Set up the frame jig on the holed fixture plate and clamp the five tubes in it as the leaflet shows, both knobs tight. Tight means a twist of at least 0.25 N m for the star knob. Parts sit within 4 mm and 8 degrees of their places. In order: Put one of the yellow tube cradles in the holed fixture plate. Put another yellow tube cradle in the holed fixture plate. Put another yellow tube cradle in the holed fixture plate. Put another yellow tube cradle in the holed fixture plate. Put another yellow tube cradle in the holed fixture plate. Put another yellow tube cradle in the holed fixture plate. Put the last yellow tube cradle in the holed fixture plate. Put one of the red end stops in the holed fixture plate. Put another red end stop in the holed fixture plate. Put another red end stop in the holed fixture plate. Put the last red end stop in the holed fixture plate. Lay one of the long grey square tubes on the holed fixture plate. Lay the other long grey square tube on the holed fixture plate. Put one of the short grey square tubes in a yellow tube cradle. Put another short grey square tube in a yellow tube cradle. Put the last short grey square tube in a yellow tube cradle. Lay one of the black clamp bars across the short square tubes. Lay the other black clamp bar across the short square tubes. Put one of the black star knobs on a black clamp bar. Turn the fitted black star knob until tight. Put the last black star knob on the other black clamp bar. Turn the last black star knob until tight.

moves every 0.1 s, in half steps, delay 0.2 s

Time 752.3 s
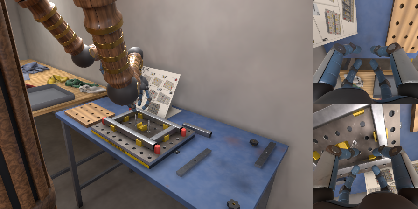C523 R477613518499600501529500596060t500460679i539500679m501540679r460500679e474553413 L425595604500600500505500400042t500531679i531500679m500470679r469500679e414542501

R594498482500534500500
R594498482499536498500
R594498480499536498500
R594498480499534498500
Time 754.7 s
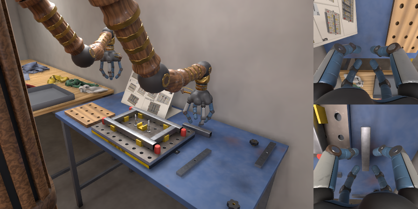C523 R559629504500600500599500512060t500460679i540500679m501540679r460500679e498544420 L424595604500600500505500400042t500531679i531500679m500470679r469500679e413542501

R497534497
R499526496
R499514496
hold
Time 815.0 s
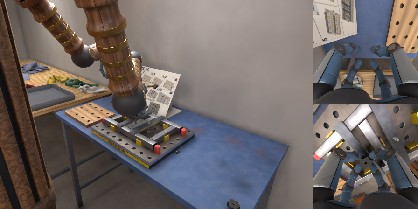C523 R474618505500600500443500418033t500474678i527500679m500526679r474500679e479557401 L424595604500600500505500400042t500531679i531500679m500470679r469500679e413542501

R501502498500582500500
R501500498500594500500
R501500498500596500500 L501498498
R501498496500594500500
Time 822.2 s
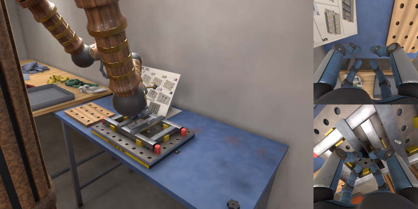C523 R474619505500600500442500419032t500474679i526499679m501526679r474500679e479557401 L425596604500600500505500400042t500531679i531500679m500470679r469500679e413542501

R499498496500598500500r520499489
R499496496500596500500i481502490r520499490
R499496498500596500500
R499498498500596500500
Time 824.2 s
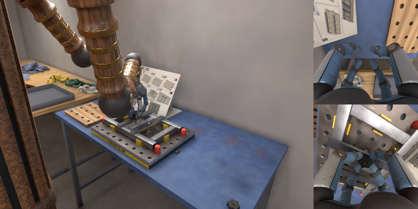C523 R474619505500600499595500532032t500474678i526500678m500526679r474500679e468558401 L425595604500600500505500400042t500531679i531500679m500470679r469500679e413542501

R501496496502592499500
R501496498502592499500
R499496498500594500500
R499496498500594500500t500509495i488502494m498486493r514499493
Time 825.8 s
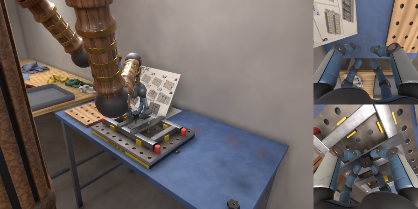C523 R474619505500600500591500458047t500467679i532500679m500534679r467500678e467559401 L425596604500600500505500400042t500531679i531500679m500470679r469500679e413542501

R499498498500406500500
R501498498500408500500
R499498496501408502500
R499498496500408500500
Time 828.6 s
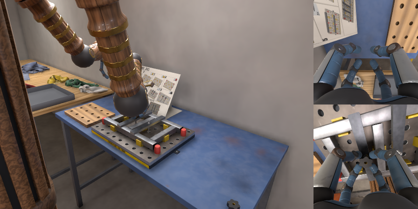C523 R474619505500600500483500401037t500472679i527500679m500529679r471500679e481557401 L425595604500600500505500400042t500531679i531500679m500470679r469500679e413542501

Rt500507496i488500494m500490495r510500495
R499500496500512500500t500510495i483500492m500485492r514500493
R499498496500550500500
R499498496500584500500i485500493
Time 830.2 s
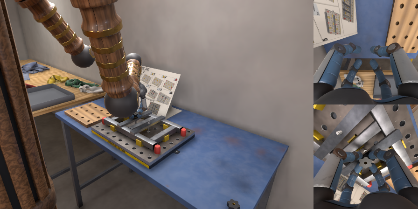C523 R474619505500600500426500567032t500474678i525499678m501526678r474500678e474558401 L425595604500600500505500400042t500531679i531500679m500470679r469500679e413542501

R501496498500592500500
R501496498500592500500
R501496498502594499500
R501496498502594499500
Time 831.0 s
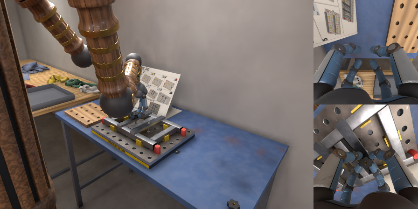C523 R474619505500600500557500582032t500474678i525499678m501526678r474500678e470558401 L424595604500600500505500400042t500531679i531500679m500470679r469500679e413542501

R501496496500594500500
R499496496500594500500
R499496496500592500500
R499496496500592500500
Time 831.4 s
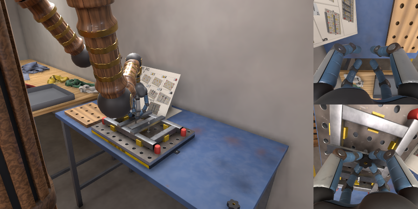C523 R474619505500600500597500523032t500474678i525500678m501526678r474500678e469559401 L425596604500600500505500400042t500531679i531500679m500470679r469500679e413542501

R499496496500594500500
R499496496500594500500
R499494496500592500500t500512494i482501491m499483491r516498492
R499494496500592500500t500505498i492500497m500492497r508499497
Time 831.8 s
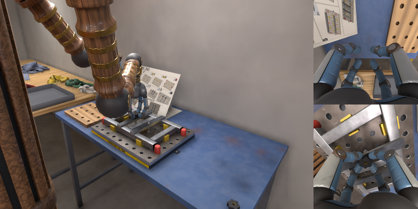C523 R474619505500600500588500453032t500474678i525500678m500526678r474500678e467559401 L425596604500600500505500400042t500531679i531500679m500470679r469500679e413542501

R499496496500592500500t500499500i501500500m500501500r499500500
R499496496500574500500
R499496496500534500500t500499499i501500499m500501499r499500499
R501498498500488500500t500498499i501501499m499502499r498500499
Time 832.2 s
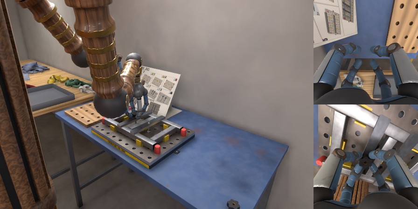C523 R474619505500600500537500407035t500473679i527499679m501527679r472500679e466559401 L425595604500600500505500400042t500531679i531500679m500470679r469500679e413542501

R501498498500442500500t500496500i503501500m499504500r496500500
R501498498500414500500i503500500
R499498496500408500500i504500500
R499500496500408500500t500499500
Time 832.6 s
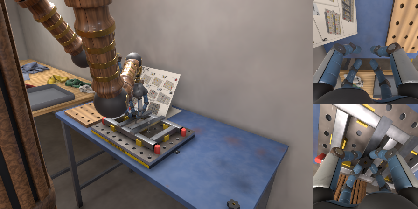C523 R474619505500600500556500417041t500469678i529500679m500530678r470500678e466559401 L425596604500600500505500400042t500531679i531500679m500470679r469500679e413542501

R499500496500406500500t500499500m500501500r499500500
R501498498500406500500m500501500
R501498498502408499500i501500500r499500500
R501498498500408500500
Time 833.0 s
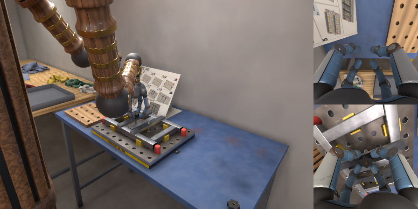C523 R474619505500600500597500475044t500468678i533500679m500532678r468500678e467559401 L425595604500600500505500400042t500531679i531500679m500470679r469500679e413542501

R499498496500408500500t500499500r499500500
R499498498500408500500m500501500r499500500
R499498498500408500500
R501498498500408500500
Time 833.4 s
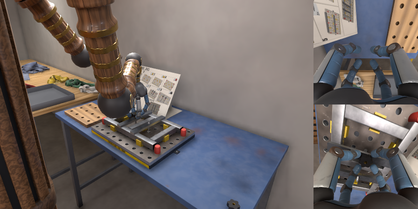C523 R474619505500600500589500545046t500467678i533500679m500533678r467500678e469559401 L425596604500600500505500400042t500531679i531500679m500470679r469500679e413542501

R501498496500406500500
R499498496500406500500
R499498498500408500500
R499498498500408500500
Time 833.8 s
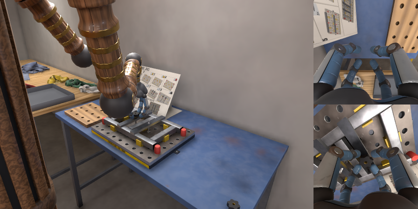C523 R474619505500600500536500593047t500467678i533500679m500533679r467500678e470559401 L425596604500600500505500400042t500531679i531500679m500470679r469500679e413542501

R501500498500408500500
R501498498500408500500
R499498498500408500500
R499498496500408500500
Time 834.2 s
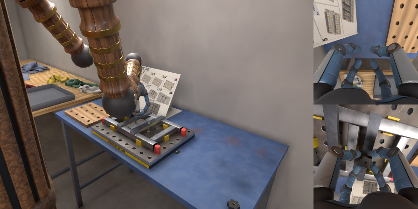C523 R474619505500600500466500594047t500467678i533500679m500533679r467500678e472558401 L425596604500600500505500400042t500531679i531500679m500470679r469500679e413542501

R499498496500408500500
R501498498500408500500
R501498498500406500500
R499498496502404499500
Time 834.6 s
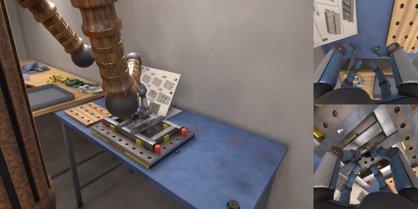C523 R474619505500600500412500548047t500467678i533500679m500533679r467500678e474558401 L425595604500600500505500400042t500531679i531500679m500470679r469500679e413542501

R499498496502404499500
R499500496500404500500
R501500498500404500500
R501498498500402500500
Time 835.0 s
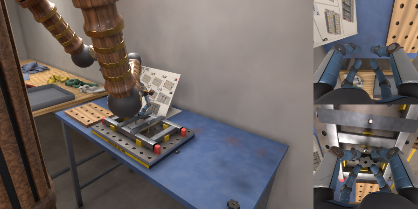C523 R474619505500600500403500476047t500467678i533500679m500533679r467500678e476558401 L425595604500600500505500400042t500531679i531500679m500470679r469500679e413542501

R499498498500402500500t500501500i498500500m500499500
R499498496500404500500t500504500i496500500m500496500r503500500
R501498496500406500500i496500500
R501498498502434499500t500504500i495500500m500496500r503500500
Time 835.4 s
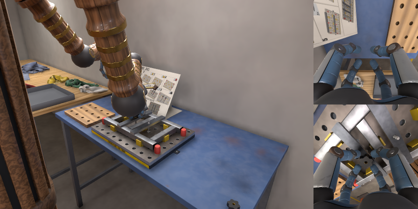C523 R474619505500600500447500416046t500467678i533500679m500533679r467500678e479557401 L425596604500600500505500400042t500531679i531500679m500470679r469500679e413542501

R501498498502474499500t500504500i495500500m500496500r504500500
R499498496i495500500m500496500
R499498496500500500500t500504501i495500500m500495500r504500501
Rt500499501i500500499m500501500r504500501
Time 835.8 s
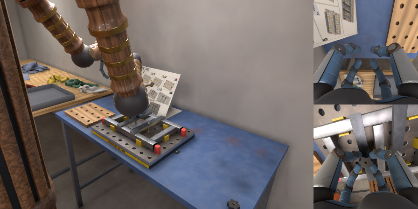C523 R474619505500600500483501401036t500473678i527500679m500528679r471500678e481557401 L425595604500600500505500400042t500531679i531500679m500470679r469500679e413542501

R499500496501502502500t500501500i497500499m500498499r501500500
R499500496501530502500t500506496i489500495m500490495r508500495
R501500496500570500500t500511495i483500493m500484493r513500493
R499500496500592500500t500511494i482501491m500483492r514499492
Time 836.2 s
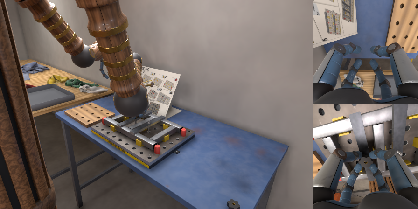C523 R474619505500600501480500402035t500473679i527499679m500528679r473500679e481557401 L425596604500600500505500400042t500531679i531500679m500470679r469500679e413542501

R499498498500598500500t500512494i481502491m500483492r516499492
R499498498500598500500t500514493i479502489m500480490r519499490
R499498498500598500500
R499498498500598500500
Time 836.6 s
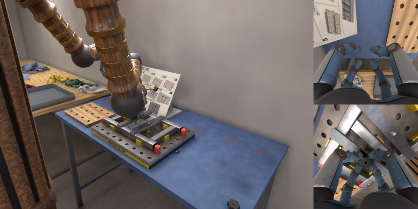C523 R474619505500600500421500438032t500474678i525499679m500526678r474500678e478558401 L425595604500600500505500400042t500531679i531500679m500470679r469500679e413542501

R499496498500596500500
R499496498502596499500
R499498498502596499500
R499496498500594500500
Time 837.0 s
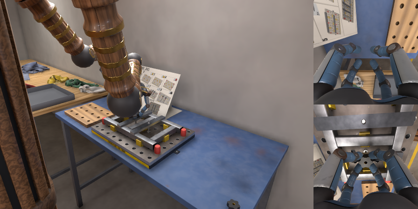C523 R474619505500600500400500509032t500474678i525499679m500526678r474500678e476558401 L425596604500600500505500400042t500531679i531500679m500470679r469500679e413542501

R499496498500592500500
R501498498502592499500
R501496498502594499500
R499496498500594500500
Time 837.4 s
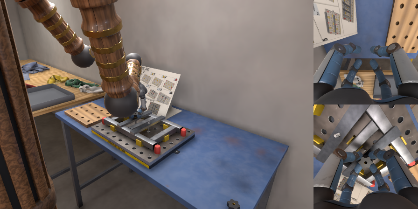C523 R474619505500600500432500573032t500474678i525499679m500526678r474500678e474558401 L425596604500600500505500400042t500531679i531500679m500470679r469500679e413542501

R499496498500592500500
R501496498502592499500
R501496498502592499500
R501496498500594500500
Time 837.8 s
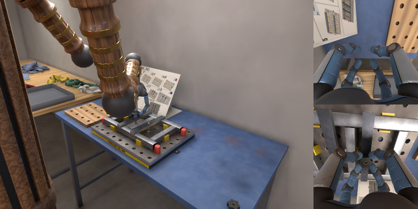C523 R474619505500600500498500600032t500474678i525499679m500526678r474500678e472558401 L425596604500600500505500400042t500531679i531500679m500470679r469500679e413542501

R501496498500594500500
R501496498500592500500
R501496498502592499500
R501496496502594499500
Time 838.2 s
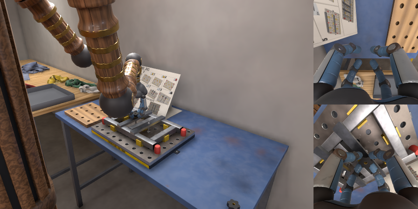C523 R474619505500600500565500576032t500474678i525499679m500526678r474500678e470558401 L424595604500600500505500400042t500531679i531500679m500470679r469500679e413542501

R501496496500594500500
R501496496500592500500
R499496496500592500500
R499496496500592500500
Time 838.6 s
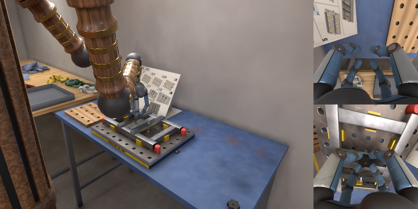C523 R474619505500600500599500514032t500474678i525499679m500526678r474500678e468559401 L424596604500600500505500400042t500531679i531500679m500470679r469500679e413542501

R499496496500592500500
R499496496500594500500
R499496496500594500500t500509495i486501493m500487494r512499494
R499496496500592500500t500502499i497500499m500497499r503500499
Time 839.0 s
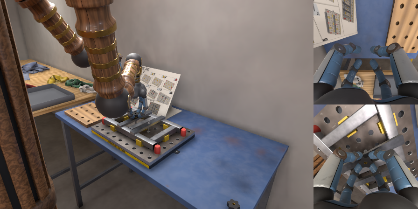C523 R474619505500600500578500438032t500474678i525499679m500526678r474500678e467559401 L425596604500600500505500400042t500531679i531500679m500470679r469500679e413542501

R499496496500588500500t500499500i501500500m500501500r499500500
R499496496500554500500t500499500i501500500m500501500r499500500
R499498498500512500500t500498499i501501499m500502499r498500499
R501498498500464500500i501501499m499502499r497500499
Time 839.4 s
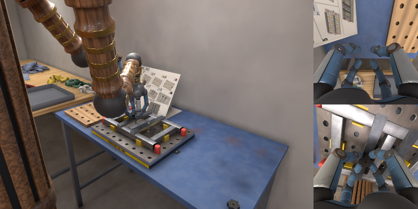C523 R474619505500600500532500405035t500473679i527499680m501528679r472500678e465559401 L425595604500600500505500400042t500531679i531500679m500470679r469500679e413542501

R501498496500426500500t500495500i506501499m499505499r495500500
R501498496500410500500m500504500
R499498498500406500500
R499498498500406500500i501500501r499500501
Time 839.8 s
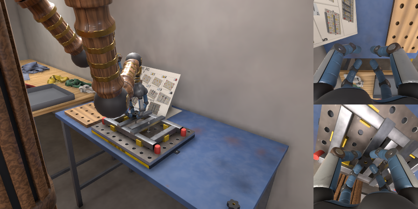C523 R474619505500600500563500422042t500469678i531500678m500531678r469500678e466559401 L425596604500600500505500400042t500531679i531500679m500470679r469500679e413542501

R501500496500408500500
R501500496500408500500
R499498498500406500500
R499498498500406500500
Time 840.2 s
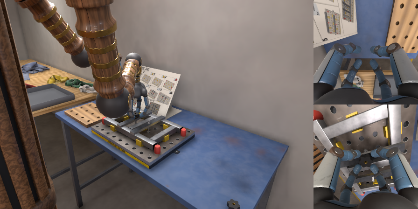C523 R474619505500600500599500483046t500467679i533500679m500532678r467500679e467559401 L425596604500600500505500400042t500531679i531500679m500470679r469500679e413542501

R501498498500408500500
R499498498501408502500
R499498498501408502500
R501498496500408500500
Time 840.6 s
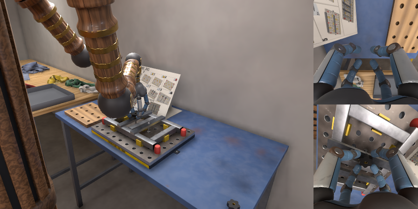C523 R474619505500600500585500553046t500467679i533500679m500532678r467500679e469559401 L425596604500600500505500400042t500531679i531500679m500470679r469500679e413542501

R501498496500408500500
R499498498500408500500
R499498498500408500500
R501498498500408500500
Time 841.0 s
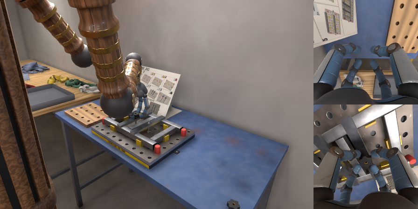C523 R474619505500600500528500596046t500467679i533500679m500532678r467500679e471559401 L425595604500600500505500400042t500531679i531500679m500470679r469500679e413542501

R501498498500406500500
R501498498500406500500
R499498496500408500500
R499498496502408499500
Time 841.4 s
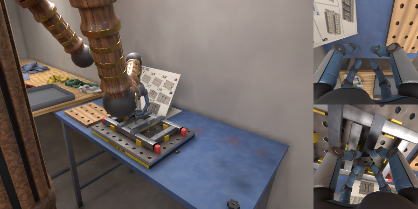C523 R474619505500600500449500586046t500467679i533500679m500532678r467500679e473558401 L425596604500600500505500400042t500531679i531500679m500470679r469500679e413542501

R499498498502408499500
R499500498500408500500
R501500498500406500500
R499498496500404500500
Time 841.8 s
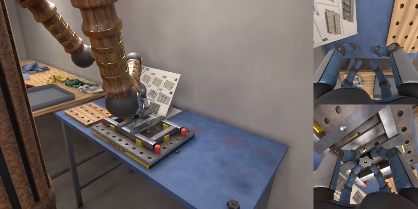C523 R474619505500600500408500540046t500467679i533500679m500533678r467500679e474558401 L425595604500600500505500400042t500531679i531500679m500470679r469500679e413542501

R499498496500404500500
R501498496500404500500
R501498496502402499500
R501498498502402499500
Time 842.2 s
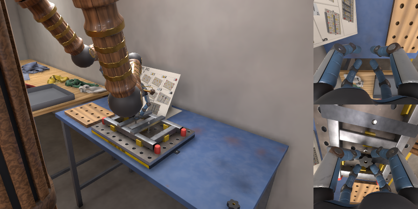C523 R474619505500600500406500467046t500467679i533500679m500533678r467500679e477558401 L425596604500600500505500400042t500531679i531500679m500470679r469500679e413542501

R499498498500404500500t500504500i494500499m500496500r505500500
R499498498500404500500
R501498498500416500500t500504501i494500500r505500500e507496504
R501498496500454500500t500504500i495500500m500496500r505500500
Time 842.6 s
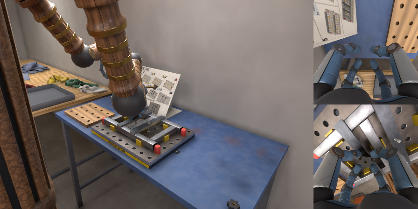C523 R474619505500600500455500411042t500469679i530500679m500531678r469500679e480557401 L425595604500600500505500400042t500531679i531500679m500470679r469500679e413542501

R498500494500486500500t500505500i495500500m500496501r506500500
R499500496t500506500i500500499r501500500
Rt500504498i494500497m500496498r506500497
R499500496500514500500t500508495i485500493m500488493r514500493
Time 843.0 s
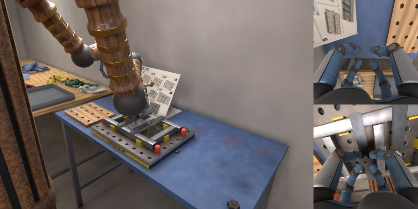C523 R474619505500600500484500401035t500473680i527500680m500528679r473500680e480557401 L424596604500600500505500400042t500531679i531500679m500470679r469500679e413542501

R501500496500552500500t500513492i478500489m500481489r521500489
R501498496500584500500t500514493i478501489m499481490r521500489
R499498496500594500500
R499498498502596499500
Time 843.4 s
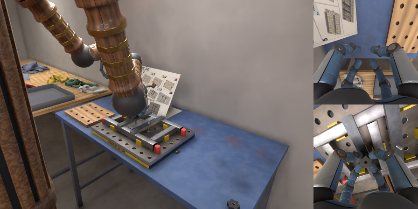C523 R474619505500600500458500409032t500474679i526499679m500526678r474500679e479557401 L425596604500600500505500400042t500531679i531500679m500470679r469500679e413542501

R499498496502596499500t500513493
R499498496500596500500
R499498498500596500500
R499498498500596500500
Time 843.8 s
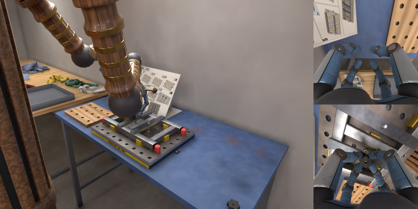C523 R474619505500600500408500462032t500475678i525500679m500526678r474500679e477558400 L425595604500600500505500400042t500531679i531500679m500470679r469500679e413542501

R499496498500596500500
R499496498500596500500
R499498498500596500500
R499496498502596499500
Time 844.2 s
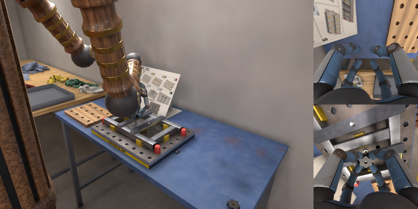C523 R474619505500600500406500535032t500474678i526499679m500526678r474500679e474558401 L425596604500600500505500400042t500531679i531500679m500470679r469500679e413542501

R499496498502596499500
R499496498500596500500
R499496498500596500500
R499496498502596499500
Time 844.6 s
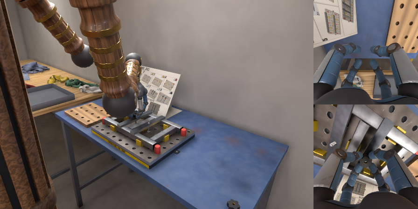C523 R474619505500600500455500589032t500475678i525500679m500526678r474500679e472558401 L425595604500600500505500400042t500531679i531500679m500470679r469500679e413542501

R499496498502596499500
R501496498501596502500
R501496498501596502500
R499496498500596500500
